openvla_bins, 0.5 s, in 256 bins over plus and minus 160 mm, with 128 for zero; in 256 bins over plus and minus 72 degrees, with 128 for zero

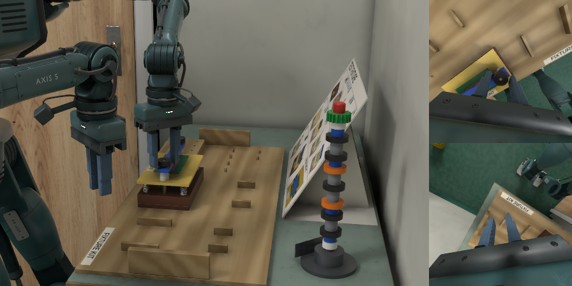R -192 70 1068, -1 95 32, -59 -26 76, 23. L -104 33 1315, -1 95 31, -83 16 -53, 38. Base. Camera 557, 1 -95 -31

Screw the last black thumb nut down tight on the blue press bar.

128 128 128 128 128 128 54 128 117 126 128 128 128 88 128 128 128
